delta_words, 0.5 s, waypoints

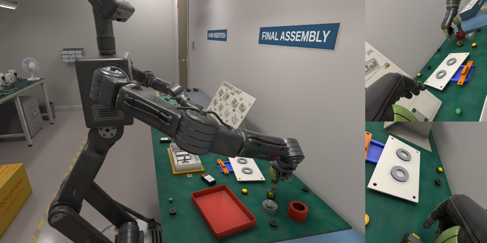R 319 510 657, 0 100 0, 35 0 94, 22, tips 15 21 125, 15 72 125, 6 43 74, -10 40 66, -21 39 60. L 74 437 1046, 20 95 -25, -82 30 49, 96, tips 15 12 123, 21 -106 124, 4 -106 125, -13 -107 122, -28 -104 102. Base. Camera 564, 0 37 93, 100 1 0

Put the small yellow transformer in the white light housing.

R left 1 down 29 cw 2t500499500i499500501m500500500r500500500l500500499 L right 0 B500500500
